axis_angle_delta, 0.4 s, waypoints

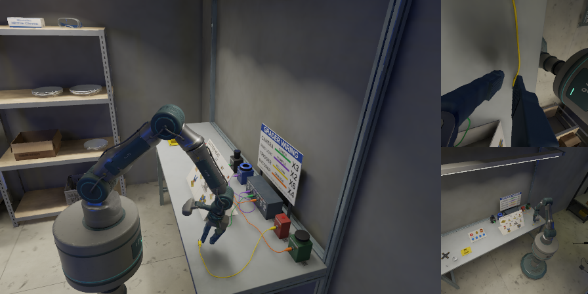R 468 -28 58, -30 7 -95, -95 5 31, 21. Base. Camera 480 -969 957, 4 90 -43, 100 -3 3

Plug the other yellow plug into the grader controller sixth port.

position: -4.1 1.6 -3.0; rotation: -0.01 -0.94 0.35 12.7; gripper: 4.2
